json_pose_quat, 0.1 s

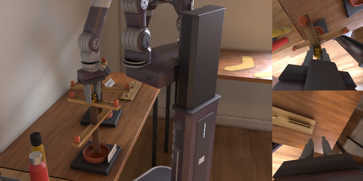R 448 -231 103, 0 0 -100, 85 -52 1, 30. L 9 475 293, -1 0 -100, -11 -99 0, 29. Base. Camera -903 1137 856, 64 -63 -43, -70 -71 -1
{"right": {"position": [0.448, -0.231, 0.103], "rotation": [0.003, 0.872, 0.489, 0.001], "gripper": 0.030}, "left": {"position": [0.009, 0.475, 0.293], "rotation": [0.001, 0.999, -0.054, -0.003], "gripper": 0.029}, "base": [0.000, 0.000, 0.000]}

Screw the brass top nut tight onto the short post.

{"left": {"rotation": [0.001, 0.998, -0.063, -0.003], "gripper": 0.000}}
